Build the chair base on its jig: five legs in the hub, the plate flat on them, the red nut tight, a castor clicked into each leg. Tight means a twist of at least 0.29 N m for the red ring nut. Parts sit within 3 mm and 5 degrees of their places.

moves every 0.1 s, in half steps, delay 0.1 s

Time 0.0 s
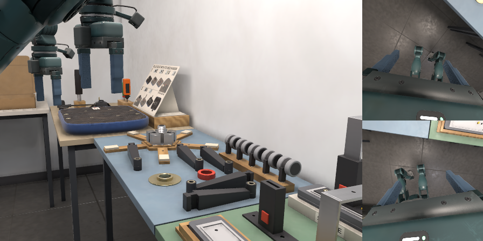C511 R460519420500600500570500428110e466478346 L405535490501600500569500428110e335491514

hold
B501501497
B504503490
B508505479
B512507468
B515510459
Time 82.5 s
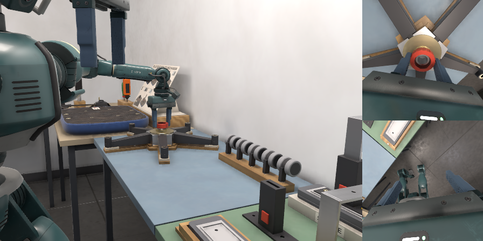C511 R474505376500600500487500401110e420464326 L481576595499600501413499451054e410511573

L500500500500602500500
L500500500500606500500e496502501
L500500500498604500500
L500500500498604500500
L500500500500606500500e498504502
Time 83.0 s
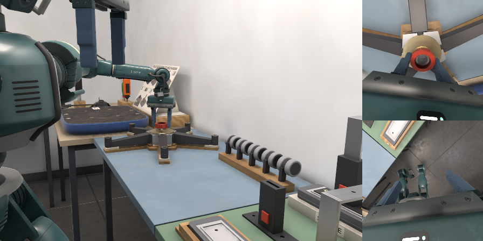C511 R474505376500600500487500401110e420464326 L481576595500600501409499541054e410511573

L500500500500606500500
L502500500498604500500
L502500500498604500500
L502500500500606500500
L502500500498604500500e500506502
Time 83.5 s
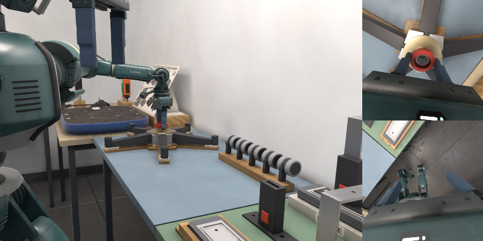C511 R474505376500600500487500401110e420464326 L481576595501600501483499599054e409511573

L502500498498606500500
L502500498498604500500
L502500498498604500500
L502500498498604500500
L502500498498606500500e500506502
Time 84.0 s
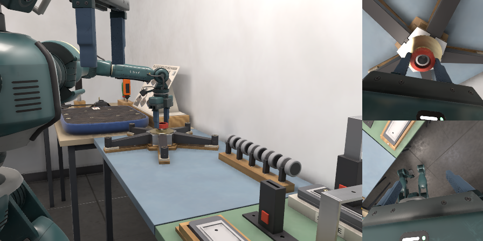C511 R474505376500600500487500401110e420464326 L481576595502600501573498569054e409511573

L502500498498606500500
L502500498498606500500
L502500498498606502500
L500500498498604502500
L500500498498604502500
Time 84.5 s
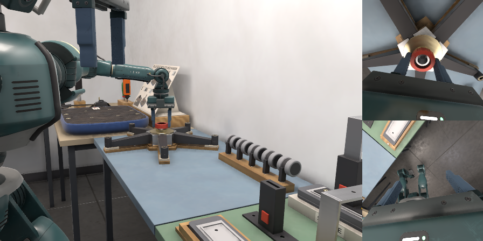C511 R474505376500600500487500401110e420464326 L481577595501600499597499477054e409511573

L500500498498604502500e504504501
L500500498498598502500
L500500498498562502500
L500500498500522502500
hold
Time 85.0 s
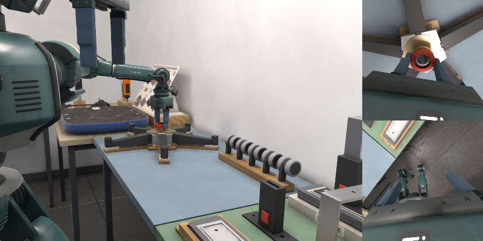C511 R474505376500600500487500401110e420464326 L481577595500600499555499417054e410511573

hold
L500500498500500502510
L500500498500500502509
hold
hold
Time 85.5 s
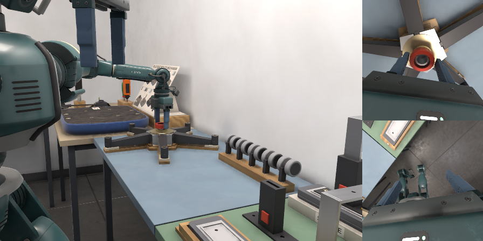C511 R474505376500600500487500401110e419464326 L481577594499600499554499416063e410511573

L500500500500476500500
L500500500500434500500
L500500500500406500500e498504502
L500500500500396500500
L500500500502396500500
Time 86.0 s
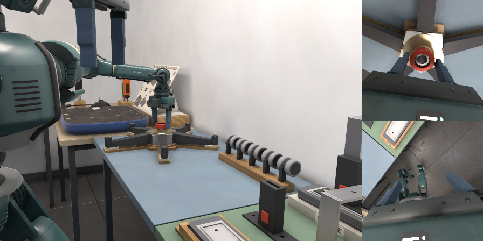C511 R474505376500600500487500401110e420464326 L481577594500600498589499454063e410512573

L500500500502396500500
L500500502500396500500
L500500502500396500500e496502501
L500500500500394500500
L500500500500394500500
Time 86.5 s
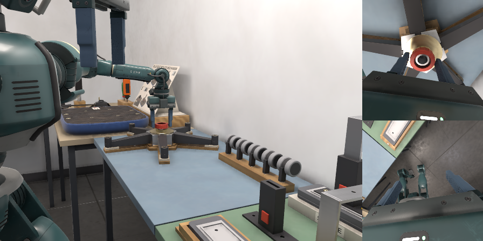C511 R474505376500600500487500401110e420464326 L481577594501600499588499548063e409511573

L500500500500394500500e496502501
L500500500502396500500
L500500500502396500500
L500500500500396500500
L500500500500396500500e500504502
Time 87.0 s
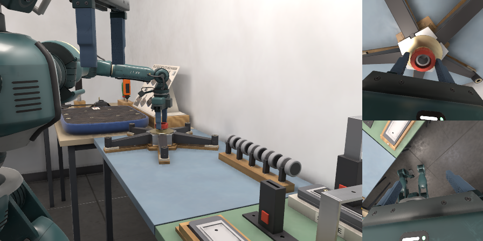C511 R474505376500600500487500401110e420464326 L481577594501600501509499600063e409511573

L500500500500394500500
L500500500500394500500
L500500500500396502500
L500500500500396500500
L500500500500396500500e502504502
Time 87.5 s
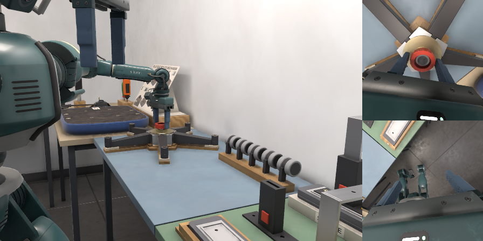C511 R474505376500600500487500401110e420464326 L481577595500600501428499570063e410511573

L498500500500394500500
L500500500502396500500
L500500500500396502500
L500500500500396500500
L500500500500418500500e500504502
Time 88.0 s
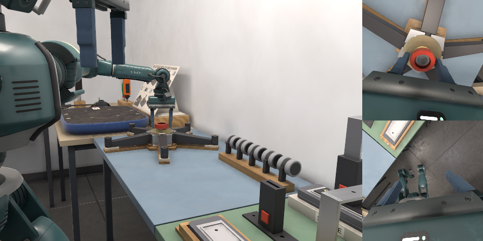C511 R474505376500600500487500401110e419464326 L481577595499600500405499470063e410511573

L500500500500460500500
hold
hold
L500500500500500500460
L500500500500500500460
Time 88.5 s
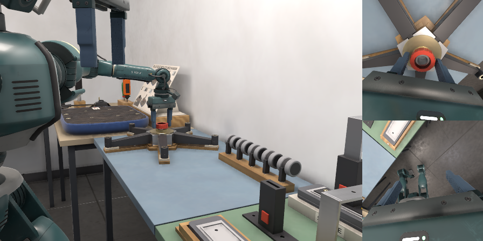C511 R474505376500600500487500401110e420464326 L481577595499600500416499445062e410511573

L500500500500500500460
L500500500500500500490
L500500500500524500490
L500500500500566500490
L500500500500594500500
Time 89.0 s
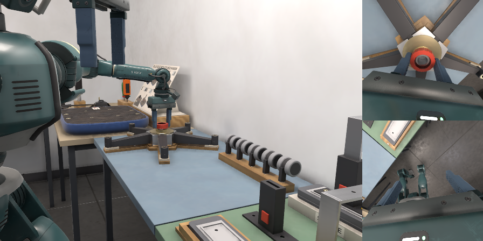C511 R474505376500600500487500401110e420464326 L481577595499600500410499457055e410511573

L500500500500604500500
L500500500500604500500e500504502
L500500500500606500500
L500500500500606500500
L500500500498606500500
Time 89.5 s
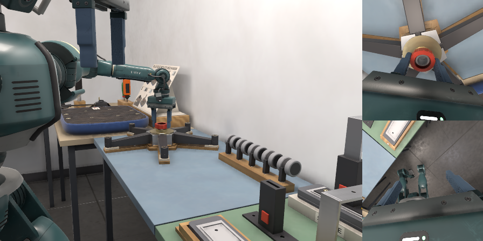C511 R474505376500600500487500401110e420464326 L481577595500600502413499550054e410511573

L502500500498604500500e496504501
L502500500500604500500
L502500500498604500500
L502500500498606500500
L502500500498606500500
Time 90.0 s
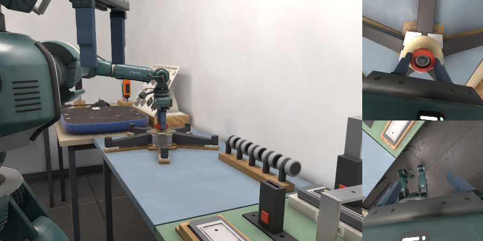C511 R474505376500600500487500401110e420464326 L481577595501600501493499600054e409511573

L502500498498606500500e500506502
L502500498498606500500
L502500498498606500500
L502500498498604500500
L502500498498604500500
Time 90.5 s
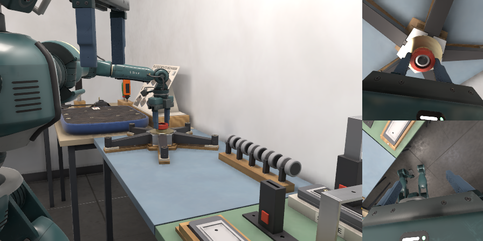C511 R474505376500600500487500401110e420464326 L481577595502600501579498561054e409511573

L502500498498606500500e502506502
L502500498498606502500
L502500498498606502500
L500500498498604502500
L500500498498606502500
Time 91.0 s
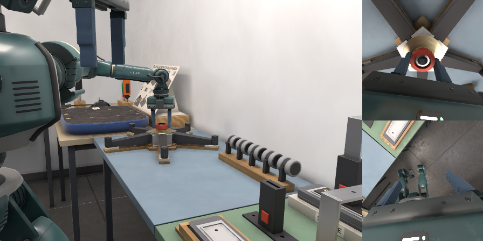C511 R474505376500600500487500401110e419464326 L481577595502600499595498468054e409511573

L500500498498606502500
L500500498498582502500e504506501
L500500498500538502500
L500500498500510502500
hold
